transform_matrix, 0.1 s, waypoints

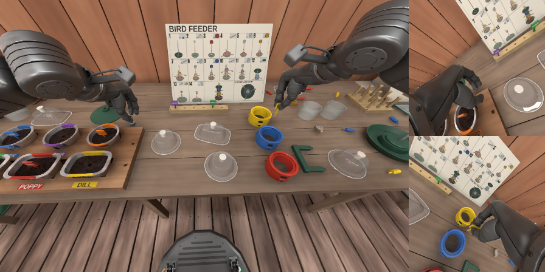R 505 -254 137, 1 0 -100, 100 0 1, 1, tips 14 36 124, 23 50 126, 6 53 125, -10 42 56, -22 42 51. L 502 205 108, 2 -2 -100, -100 -1 -2, 21, tips 15 -29 124, 24 -65 126, 6 -65 125, -10 -40 66, -21 -39 59. Base. Camera 174 -5 396, 63 -3 -77, -4 -100 1
right matrix: -0.005 1.000 0.005 0.505 1.000 0.005 0.001 -0.254 0.001 0.005 -1.000 0.137; gripper: 0.001; thumb: 0.014 0.036 0.124; index: 0.023 0.050 0.126; middle: 0.006 0.053 0.125; ring: -0.010 0.042 0.056; little: -0.022 0.042 0.051
left matrix: 0.013 -1.000 0.025 0.502 -1.000 -0.014 -0.019 0.205 0.019 -0.024 -1.000 0.108; gripper: 0.021; thumb: 0.015 -0.029 0.124; index: 0.024 -0.065 0.126; middle: 0.006 -0.065 0.125; ring: -0.010 -0.040 0.066; little: -0.021 -0.039 0.059
base: 0.000 0.000 0.000

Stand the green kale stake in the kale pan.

right matrix: 0.008 1.000 0.007 0.503 1.000 -0.008 0.001 -0.257 0.001 0.007 -1.000 0.137; gripper: 0.000; thumb: 0.017 0.047 0.120; index: 0.023 0.048 0.124; middle: 0.006 0.050 0.123; ring: -0.010 0.042 0.057
left matrix: 0.016 -0.999 0.045 0.543 -0.999 -0.017 -0.041 0.130 0.042 -0.044 -0.998 0.107; index: 0.023 -0.064 0.126; middle: 0.006 -0.063 0.125; little: -0.021 -0.040 0.059
